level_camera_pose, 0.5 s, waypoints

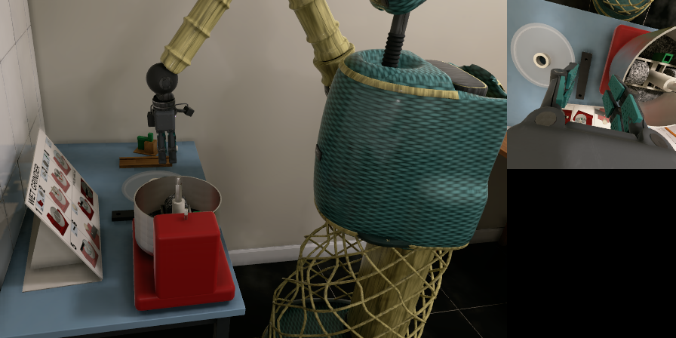R -200 623 1211, 7 100 2, 15 0 -99, 55. Base. Camera 861, 5 47 88, 100 -9 0
R450656553507600502515500401055 B500500500

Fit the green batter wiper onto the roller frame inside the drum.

R434667599504600501501501400052
